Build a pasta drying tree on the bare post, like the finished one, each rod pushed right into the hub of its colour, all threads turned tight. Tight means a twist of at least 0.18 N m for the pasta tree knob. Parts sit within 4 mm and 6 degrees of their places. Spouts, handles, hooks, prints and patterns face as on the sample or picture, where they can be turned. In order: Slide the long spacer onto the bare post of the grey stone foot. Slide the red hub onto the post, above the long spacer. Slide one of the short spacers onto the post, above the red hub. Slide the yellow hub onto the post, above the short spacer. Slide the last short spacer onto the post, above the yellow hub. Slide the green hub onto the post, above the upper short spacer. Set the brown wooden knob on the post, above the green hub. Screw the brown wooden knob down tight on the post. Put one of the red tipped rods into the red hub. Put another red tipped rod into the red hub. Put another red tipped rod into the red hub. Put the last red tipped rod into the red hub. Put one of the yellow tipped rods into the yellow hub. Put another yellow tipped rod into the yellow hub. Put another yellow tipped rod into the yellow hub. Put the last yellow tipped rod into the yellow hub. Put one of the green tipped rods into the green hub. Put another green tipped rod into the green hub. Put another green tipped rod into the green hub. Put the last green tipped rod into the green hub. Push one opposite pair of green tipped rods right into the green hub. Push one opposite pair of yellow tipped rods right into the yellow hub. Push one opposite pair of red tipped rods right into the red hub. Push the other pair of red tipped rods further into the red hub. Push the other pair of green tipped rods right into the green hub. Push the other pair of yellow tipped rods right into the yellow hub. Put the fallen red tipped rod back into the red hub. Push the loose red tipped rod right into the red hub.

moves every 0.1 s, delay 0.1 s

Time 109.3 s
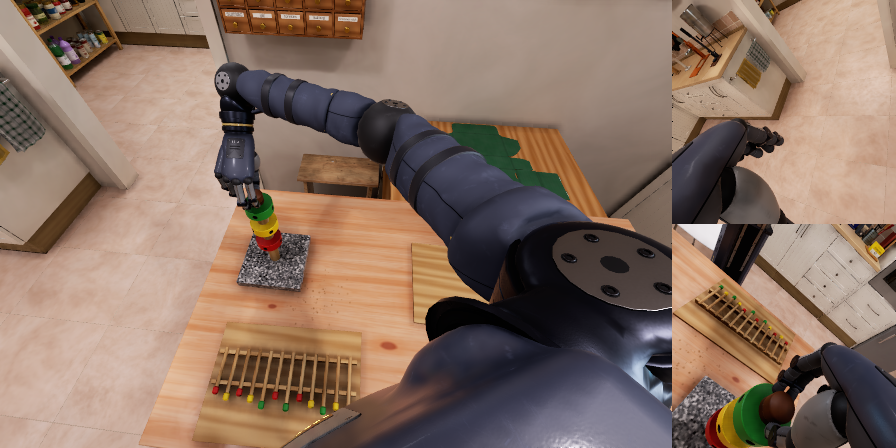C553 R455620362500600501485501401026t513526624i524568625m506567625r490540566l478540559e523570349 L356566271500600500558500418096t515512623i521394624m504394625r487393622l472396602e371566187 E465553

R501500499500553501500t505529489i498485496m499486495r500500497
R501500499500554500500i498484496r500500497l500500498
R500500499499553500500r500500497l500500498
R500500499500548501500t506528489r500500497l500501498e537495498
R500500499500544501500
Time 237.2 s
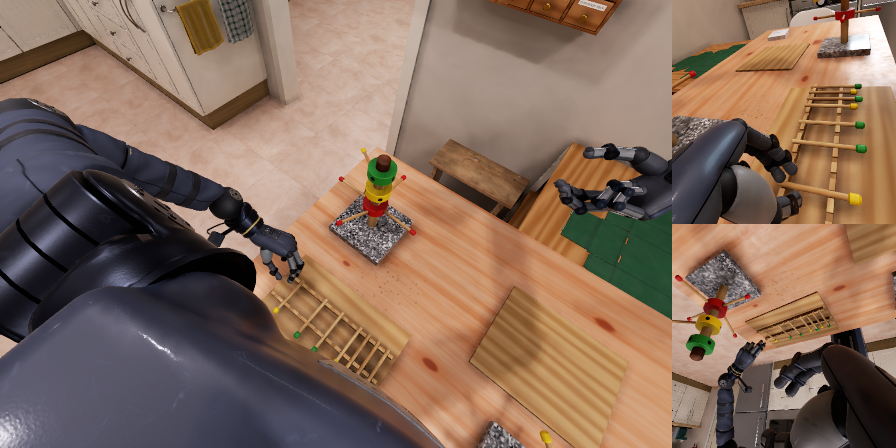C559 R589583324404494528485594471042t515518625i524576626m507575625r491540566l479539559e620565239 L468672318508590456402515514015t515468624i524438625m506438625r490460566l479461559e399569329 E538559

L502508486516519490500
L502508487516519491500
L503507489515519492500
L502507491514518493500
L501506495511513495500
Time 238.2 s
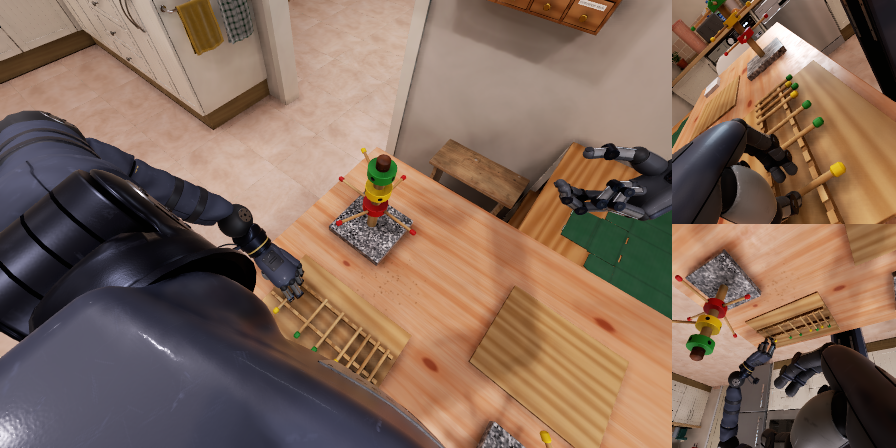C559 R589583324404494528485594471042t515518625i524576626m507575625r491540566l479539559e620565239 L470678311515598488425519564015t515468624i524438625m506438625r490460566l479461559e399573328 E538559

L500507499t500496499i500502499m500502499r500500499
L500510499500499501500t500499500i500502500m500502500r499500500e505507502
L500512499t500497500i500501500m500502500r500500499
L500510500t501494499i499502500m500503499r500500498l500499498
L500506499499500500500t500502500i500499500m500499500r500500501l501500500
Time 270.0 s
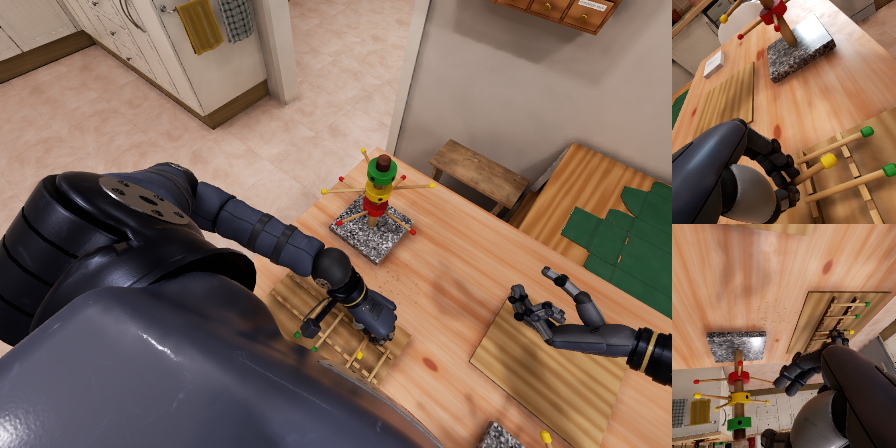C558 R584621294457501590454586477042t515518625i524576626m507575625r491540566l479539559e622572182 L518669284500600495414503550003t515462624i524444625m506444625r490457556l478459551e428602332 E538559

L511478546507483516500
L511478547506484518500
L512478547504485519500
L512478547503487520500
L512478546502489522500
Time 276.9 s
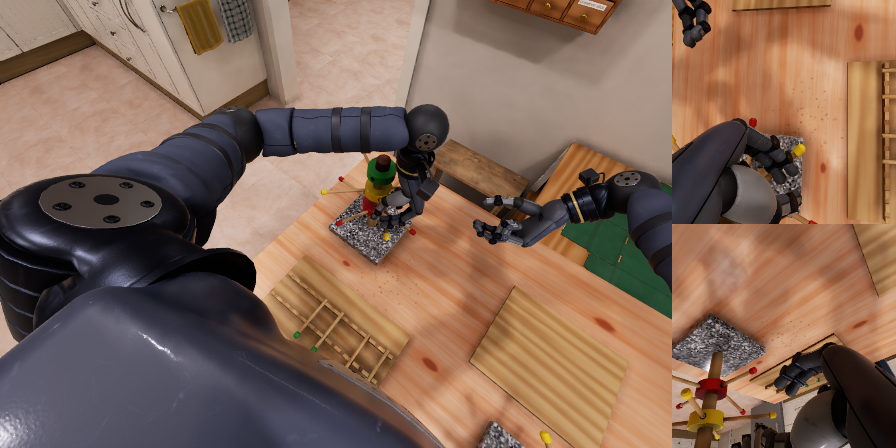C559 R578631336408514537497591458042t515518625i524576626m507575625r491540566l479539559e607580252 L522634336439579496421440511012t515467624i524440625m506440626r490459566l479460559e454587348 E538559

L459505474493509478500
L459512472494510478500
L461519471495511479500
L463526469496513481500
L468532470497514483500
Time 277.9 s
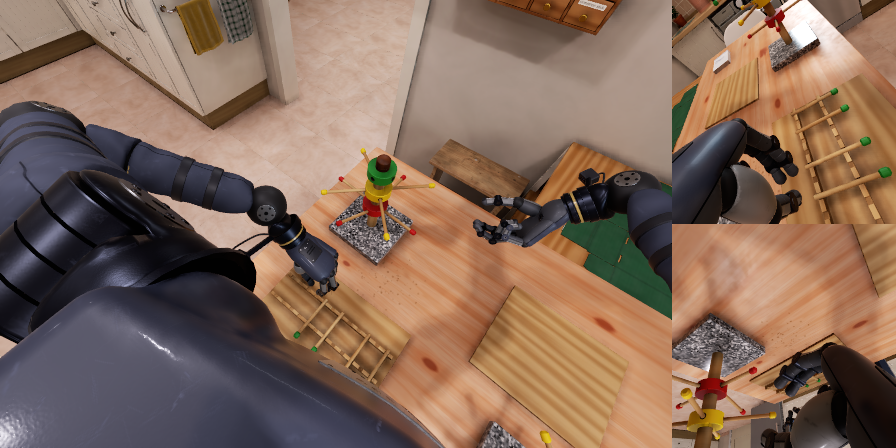C559 R578631336408514537497591458042t515518625i524576626m507575625r491540566l479539559e607580252 L488658306502600492416506554012t515467624i524440625m506440626r490460566l479461560e400572330 E538559

L495532486498506492500
L496532487499505493500e505520494
L498526490499504495500
L499517494
L500508497
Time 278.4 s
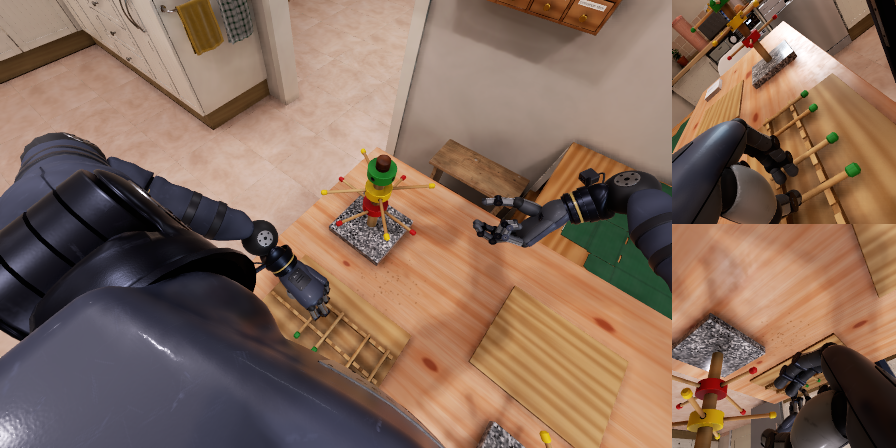C559 R578631336408514538497591458042t515518625i524576626m507575625r491540566l479539559e607580252 L485676298514598488424519562012t515467624i524440625m506440626r490460566l479461560e402582326 E538559

hold
L500500500
L500500500
hold
L500501500
L500503500
L500506500
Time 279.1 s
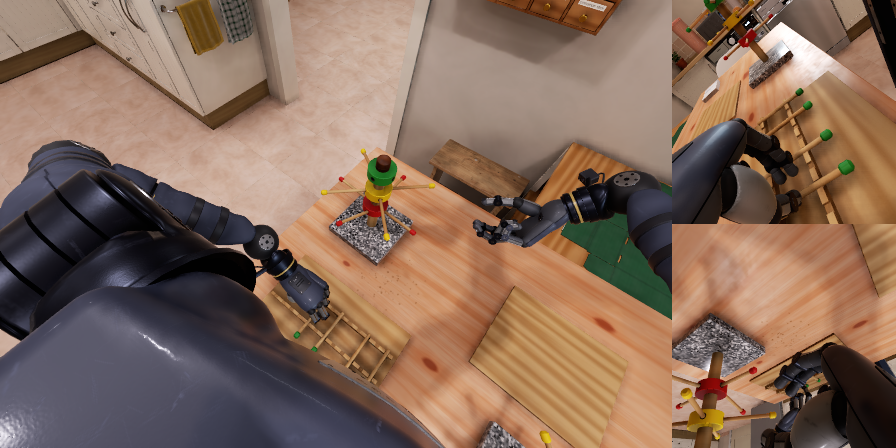C559 R578631336408514537497591458042t515518625i524576626m507575625r491540566l479539559e607580252 L485678298515598488425519563012t515467624i524440625m506440626r490460566l479461560e403584326 E538559

L499508501
L499509501
L500509500
L500508500
L500506500
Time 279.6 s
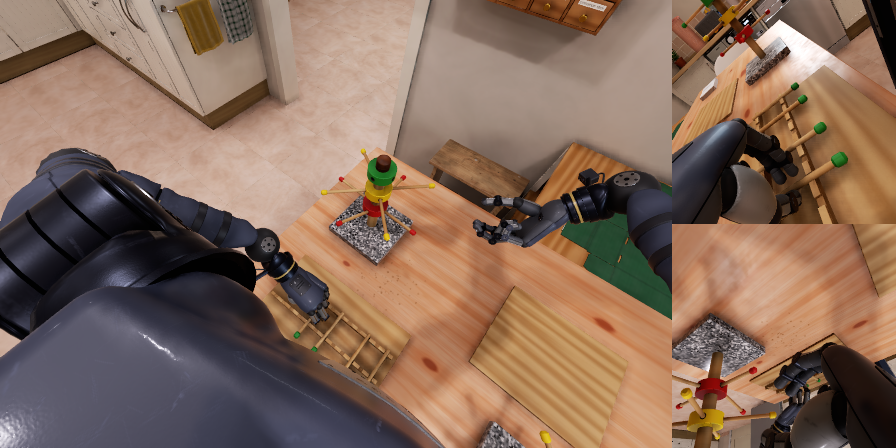C559 R578631336408514537497591458042t515518625i524576626m507575625r491540566l479539559e607580252 L485682298515598487425519563012t515467624i524440625m506440626r490460566l479461560e403587324 E538559

hold
hold
L500500500
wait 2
Lt500495500i500505500m500506500
L500500499501500500500
Lt500495500i500505500m500506500
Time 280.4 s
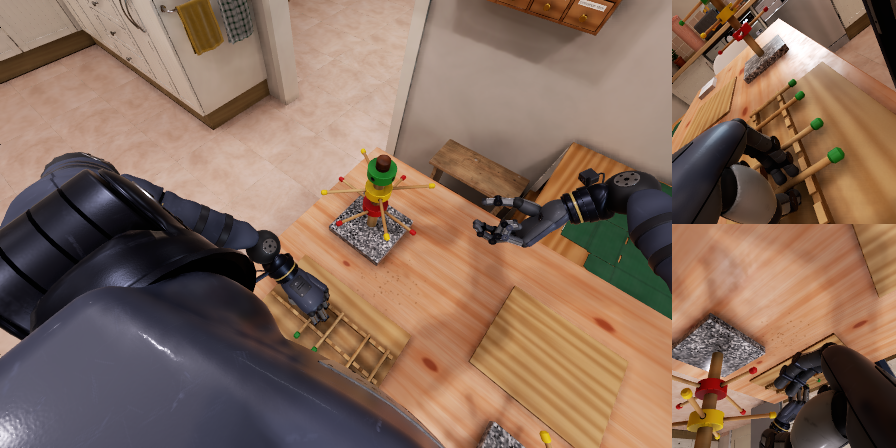C559 R578631336408514537497591458042t515518625i524576626m507575625r491540566l479539559e607580252 L485684298515598488425519563007t515465624i524442626m506442626r490460566l479461560e404588324 E538559

Lt500499500i499501500m500502499
L500500500t500494498i499502499m500503498r500499499l500500499
Lt501490496i499504498m499505497r500500497l500500497
Lt501488496i499505498l501500497
L500499500i499505498m499506497r500500497
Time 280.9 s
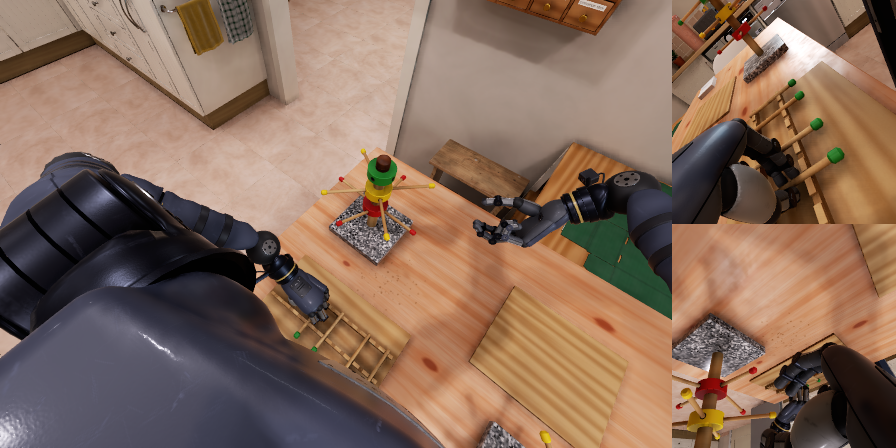C559 R578631336408514537497591458042t515518625i524576626m507575625r491540566l479539559e607580252 L485684298515598488425519563004t515463624i524444625m506444626r490460564l479461558e404588324 E538559

L500497500r500500497l501499497
L500494500r500500497
L500491500r500500497l500500498
L500488500r500500497l500500498
L500487500
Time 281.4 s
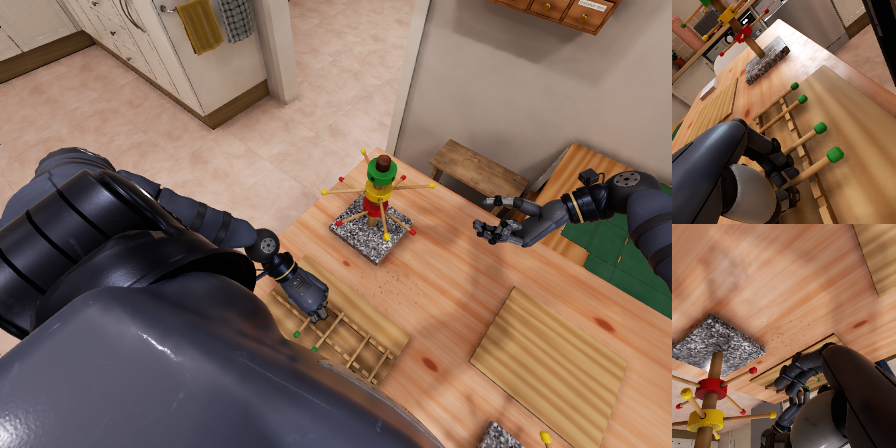C559 R578631336408514537497591458042t515518625i524576626m507575625r491540566l479539559e607580252 L485681298515598488425519563003t515463624i524444625m506445625r491460560l479461554e403586325 E538559

L500488500
L500491500m500505498r499499498l500499498
L500494499
hold
Lr500499499l500499499
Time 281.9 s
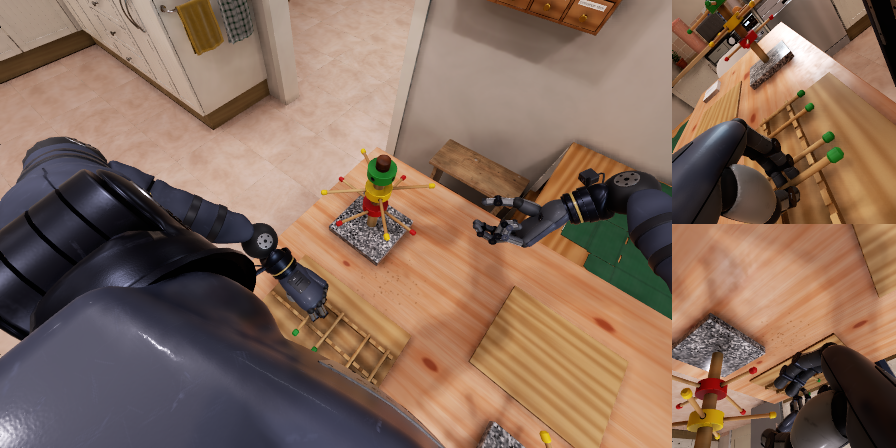C559 R578631336408514537497591458042t515518625i524576626m507575625r491540566l479539559e607580252 L485676298515598488425519563003t515463624i524444625m506444625r490459557l479460552e402583326 E538559

L500500500
hold
L501498500499499500500r500498499
L503491501498495502500
L505482503497491503500
L511470507495486503500
L517461512493483504500
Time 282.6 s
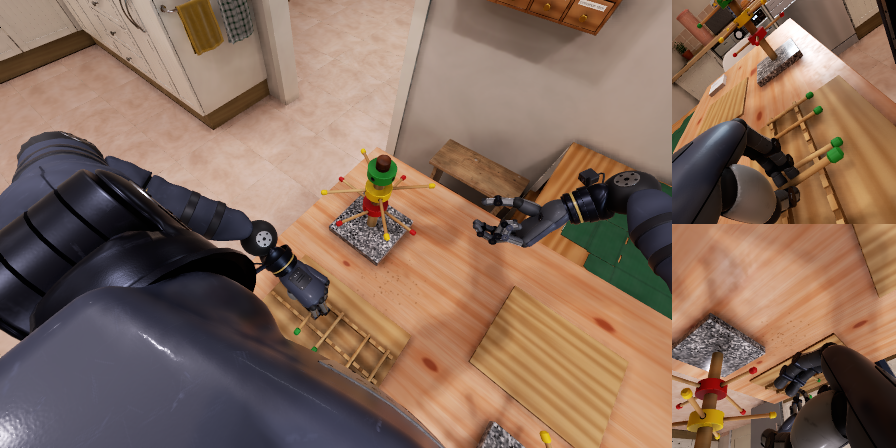C559 R578631336408514537497591458042t515518625i524576626m507575625r491540566l479539559e607580252 L486672298513598487420518557003t515463624i524444625m506444625r490457556l478459551e401580327 E538559

L522457515492481504500
L525457517492481502500
L526457519492480501500
L527458521491480501500
L528459523490480500500
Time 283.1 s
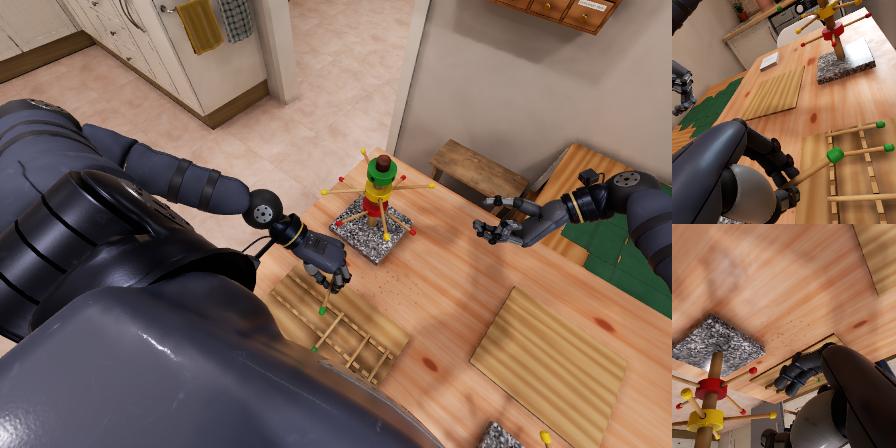C559 R578631336408514537497591458042t515518625i524576626m507575625r491540566l479539559e607580252 L498649307514596478405519523003t515463624i524444625m506444625r490457556l478459551e400569330 E538559

L529460524489480499500
L529461526488479499500
L530462528487479499500
L530465530486479500500
L529468531485478501500e514508510
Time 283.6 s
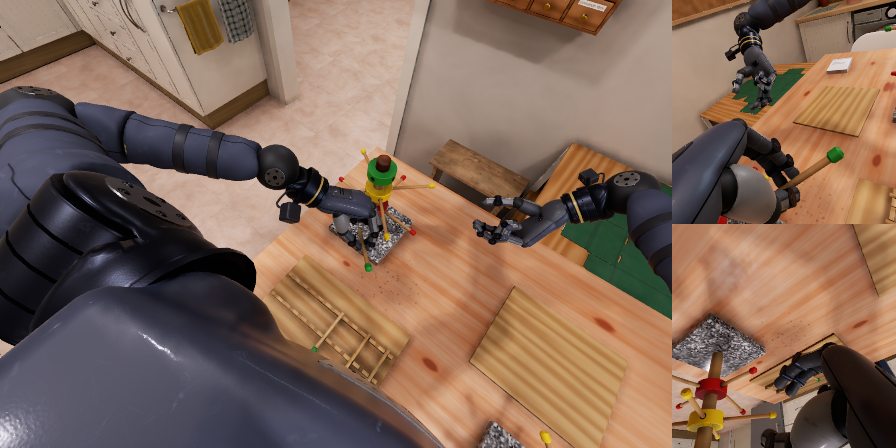C559 R578631336408514537497591458042t515518625i524576626m507575625r491540566l479539559e607580252 L515627320526590465404520481003t515463624i524444625m506444625r490457556l478459551e402568333 E538559

L527472532485478503500
L526475531485479505500
L525479530484480506500
L523482530485480507500
L521486529485481509500
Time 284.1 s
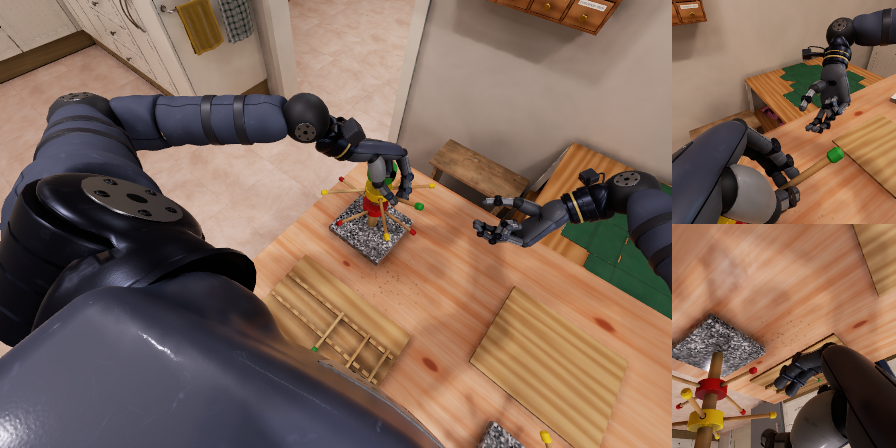C559 R578631336408514538497591458042t515518625i524576626m507575625r491540566l479539559e607580252 L530611337536581453419502442003t515463624i524444625m506444625r490457556l478459551e412575339 E538559

L519489528485481510500
L517492527486481511500
L516494527487481512500
L514497526487482513500
L513499525488482513500t500489497
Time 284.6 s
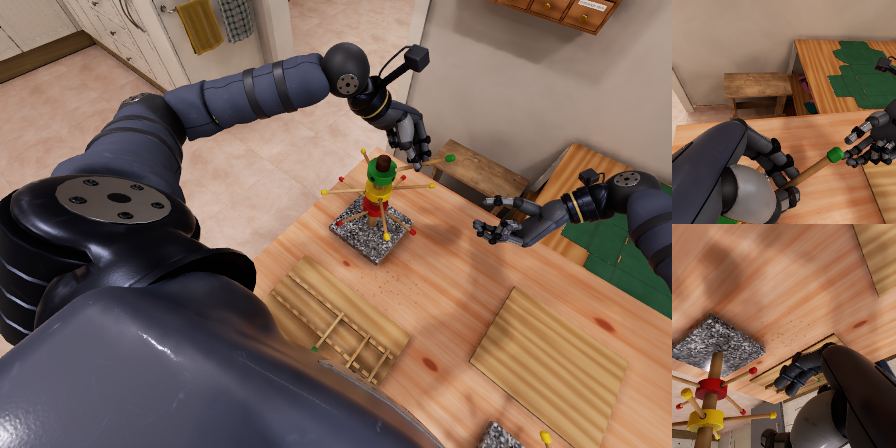C559 R578631336408514538497591458042t515518625i524576626m507575625r491540566l479539559e607580252 L541605352539574445447469421003t515463624i524444625m506444625r490457556l478459551e430580347 E538559

L512502524488482513500
L510504524489481514500
L508506524489481514500
L507509524490481513500
L506511524490481513500
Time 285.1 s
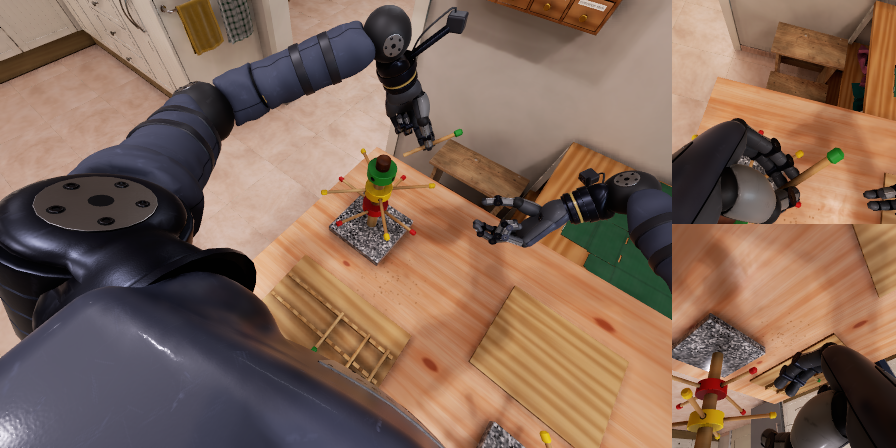C559 R578631336408514538497591458042t515518625i524576626m507575625r491540566l479539559e607580252 L547607366541571443488442420003t515463625i524444625m506444626r490457556l478459551e448578352 E538559

L504514523490480513500
L501517522491480513500e525494502
L498521521491479512500e522494502
L494524519491478511500e517500499
L489527515492480509500
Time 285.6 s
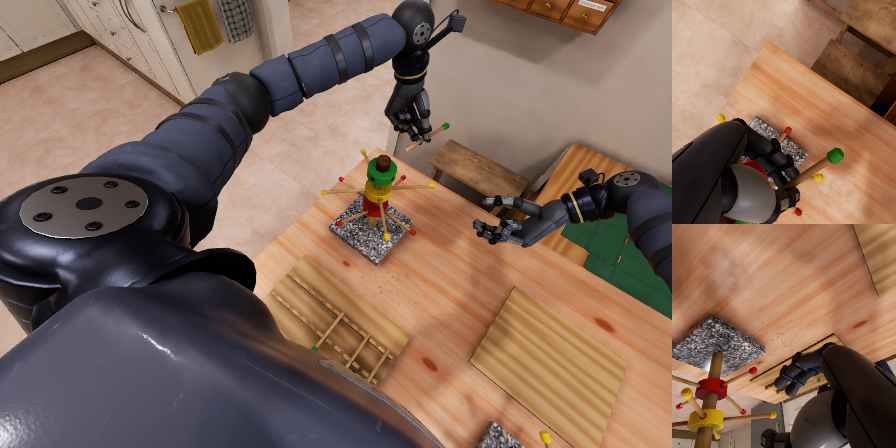C559 R578631336408514538497591458042t515518625i524576626m507575625r491540566l479539559e607580252 L549614377544571445528431434003t515463625i524444625m506444626r490457556l478459551e463576353 E538559

L486524507495488505500
L484518499499495502500
L487509496
L492503495
L497500497
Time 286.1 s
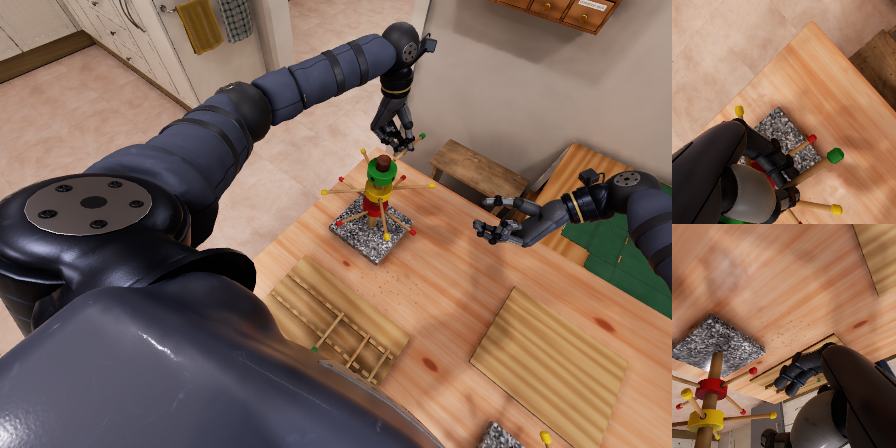C559 R578631336408514537497591458042t515518625i524576626m507575625r491540566l479539559e607580252 L542626382549571449551429450003t515463625i524444625m506444626r490457556l478459551e461579352 E538559

hold
hold
hold
L499499498
L498499497
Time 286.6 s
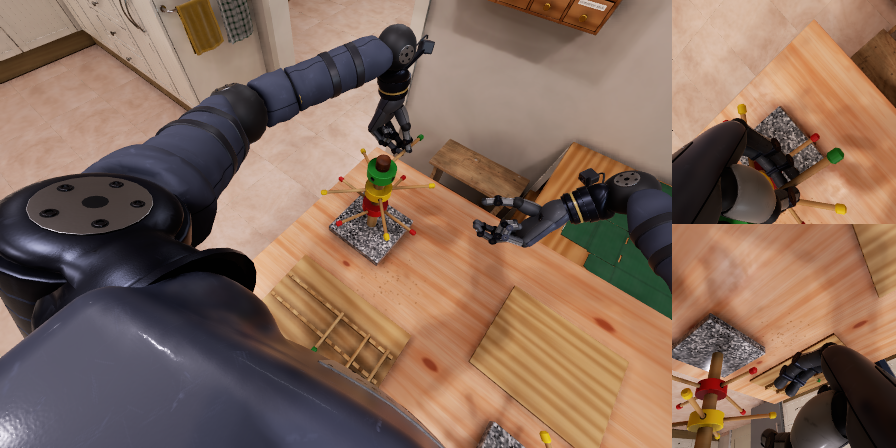C559 R578631336408514537497591458042t515518625i524576626m507575625r491540566l479539559e607580252 L541626381549571450550429450003t515463625i524444625m506444626r490457556l478459551e460579352 E538559

L497500497499499500500
L496500497
L496501498498500497500
L497501498496500495500
L498501498494500494500
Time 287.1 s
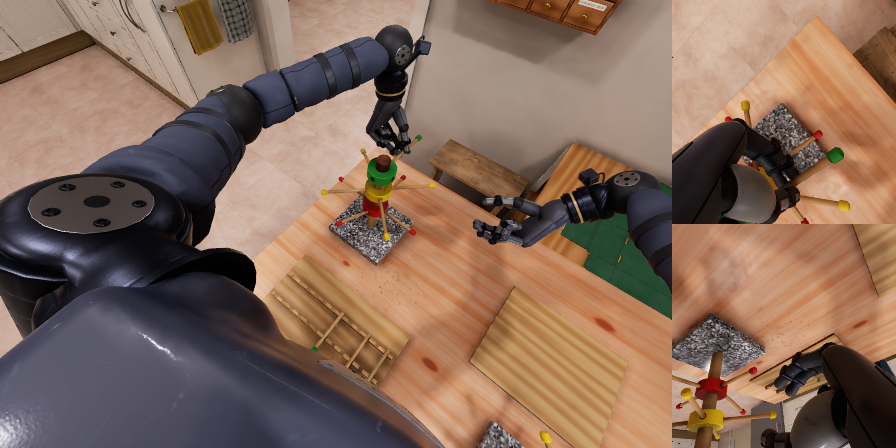C559 R578631336408514537497591458042t515518625i524576626m507575625r491540566l479539559e607580252 L539626380551569449550428452003t515463625i524444625m506444626r490457556l478459551e457580352 E538559

L498500499494500495500
L498500499497501497500
hold
hold
L499500498t499492497i499503499m500504498
